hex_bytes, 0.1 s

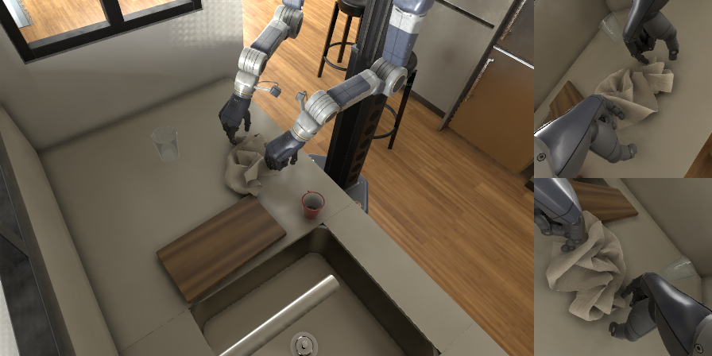R -72 818 801, 6 99 9, -60 11 -79, 33, tips 15 12 125, 16 77 126, 6 43 74, -10 40 66, -21 39 60. L 59 818 682, 10 99 2, 97 -10 22, 33, tips 15 -13 125, 15 -78 126, 6 -44 75, -10 -40 66, -22 -39 60. Camera 1795, 1 79 61, 100 -2 0

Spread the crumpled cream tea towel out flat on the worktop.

7FE80081F800800800B3C8007CE80280087080D80080081A8008008008008008008027F4810800800800B3B7F383880280079680E800800800800800800800800800
